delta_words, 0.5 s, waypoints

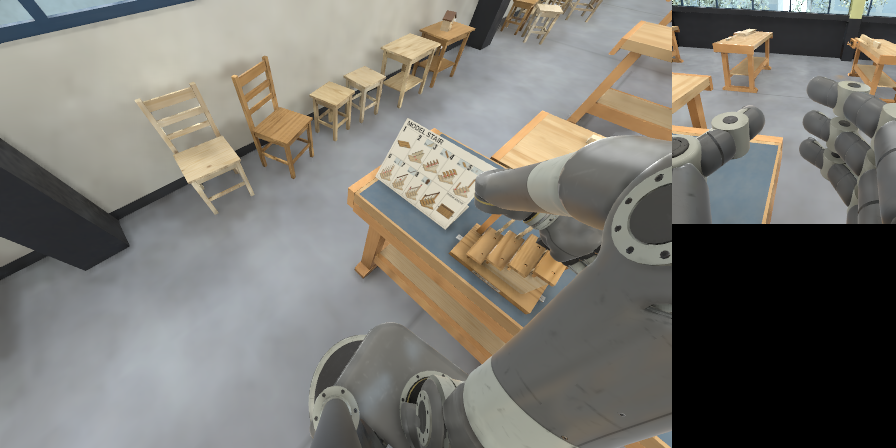R 552 384 138, 75 4 -66, -66 1 -75, 32, tips 0 -29 176, 30 27 178, 0 27 178, -30 26 178. Base. Camera 866, 0 84 54, 100 0 0

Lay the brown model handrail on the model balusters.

R right 2 down 1 away 2 cw 1 open 1t500500500i500499500m500500500r500500500 B559496427
